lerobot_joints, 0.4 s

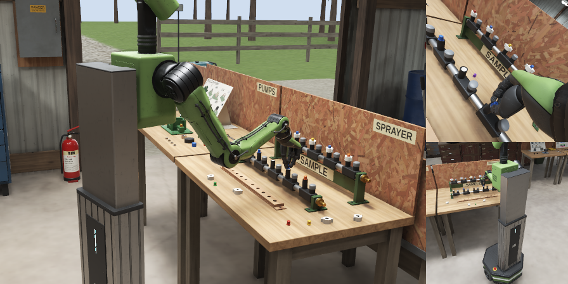R joints 31 -2 80 -74 -3, 650 -133 116, 0 0 -100, 100 6 0, 5, tips 15 35 124, 24 54 125, 6 55 125, -10 42 60. Torso joints 810. Base. Camera -865 -1398 743, 63 73 -27, 76 -65 2
{"j1.pos": 31.3, "j2.pos": -2.1, "j3.pos": 79.6, "j4.pos": -74.2, "j5.pos": -2.8, "grip.pos": 5, "thumb_x.pos": 14.9, "thumb_y.pos": 35.3, "thumb_z.pos": 124.4, "index_x.pos": 23.8, "index_y.pos": 54.5, "index_z.pos": 125.4, "middle_x.pos": 6.2, "middle_y.pos": 55.3, "middle_z.pos": 125.2, "ring_x.pos": -10.0, "ring_y.pos": 41.6, "ring_z.pos": 60.2, "t1.pos": 810.2, "forward.pos": 0.0, "left.pos": 0.0, "turn_left.pos": 0.0}

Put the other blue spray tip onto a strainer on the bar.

{"j1.pos": 31.1, "j2.pos": -2.0, "j3.pos": 78.7, "j4.pos": -73.0, "j5.pos": -2.8, "grip.pos": 0, "thumb_x.pos": 15.1, "thumb_y.pos": 39.9, "thumb_z.pos": 123.3, "index_x.pos": 23.0, "index_y.pos": 53.1, "index_z.pos": 124.2, "middle_x.pos": 6.0, "middle_y.pos": 51.6, "middle_z.pos": 123.5, "ring_x.pos": -9.9, "ring_y.pos": 41.6, "ring_z.pos": 59.7, "t1.pos": 810.2, "forward.pos": 0.0, "left.pos": 0.0, "turn_left.pos": 0.0}
